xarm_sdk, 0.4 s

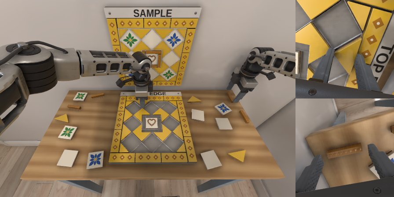R 549 -436 34, 0 1 -100, -100 8 0, 77. L 504 14 41, 0 0 -100, 100 -1 0, 36. Base. Head -1 49. Camera 118 -2 503, 66 -1 -75, -2 -100 0
right.set_servo_cartesian([549.3, -436.4, 34.2, 179.9, 0.4, -94.3])
right.set_gripper_position(593)
left.set_servo_cartesian([503.9, 13.7, 41.3, 179.9, 0.0, 89.6])
left.set_gripper_position(274)
base.move(0.0, 0.0, 0.0)
head.move(-1.3, 48.9)

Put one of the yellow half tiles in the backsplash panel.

right.set_servo_cartesian([550.2, -436.2, 23.3, 180.1, 0.3, -94.3])
left.set_servo_cartesian([503.9, 14.5, 34.5, 179.8, 0.0, 89.8])
left.set_gripper_position(202)
base.move(-0.1, 0.0, 0.0)
head.move(-1.3, 48.8)
